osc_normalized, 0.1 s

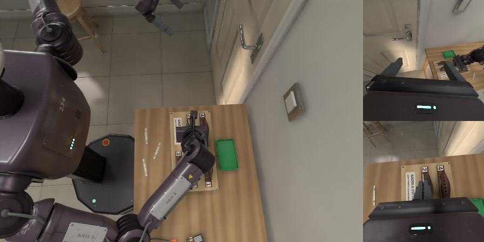R 466 133 67, -8 59 -80, 99 14 0, 2. L 389 388 378, 77 -16 -62, -16 -99 6, 110. Camera 458 -183 971, -3 35 -94, 100 9 0

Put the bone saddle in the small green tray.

[0.065, -0.035, 0.017, -0.001, 0.001, -0.035, 1.00, 0.000, 0.000, 0.000, 0.000, 0.000, 0.000, -1.00]
